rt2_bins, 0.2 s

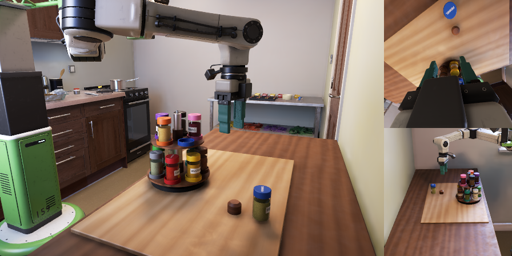R 846 -36 227, 0 0 -100, -31 -95 0, 56. Base. Camera 1016 -684 386, -39 89 -24, 92 40 -1

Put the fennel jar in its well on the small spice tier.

0 155 111 112 128 129 119 103 128 128 128
